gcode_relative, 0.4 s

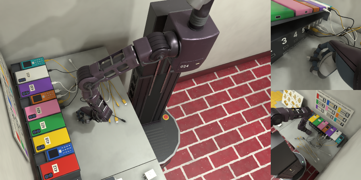R 51 -484 11, 10 -41 -91, -97 -22 -1, 0, tips 14 29 90, 19 45 92, 5 38 53, -9 35 47, -18 35 43. Base. Camera 743 -591 1450, -47 26 -84, 31 94 12

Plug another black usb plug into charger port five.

G91 G1 X7.9 Y-2.6 Z3.7 A0.3 B0.2 C16.2 S0.0
M100 (thumb) 1.0 1.3 -0.2
M100 (index) 0.4 -1.1 -1.5
